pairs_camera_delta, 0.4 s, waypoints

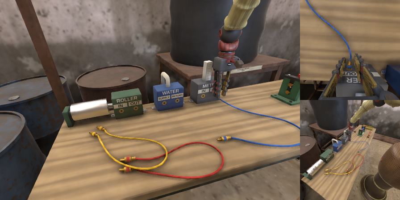R 354 -37 759, 7 88 47, -95 20 -23, 31. Base. Camera 1260, -7 -88 -47

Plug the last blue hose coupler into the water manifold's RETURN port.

position x=-5 y=-7 z=-47 rotation rx=-0.7 ry=-7.0 rz=-3.6 | base forward=+0 left=+0 turn_left=+0.0
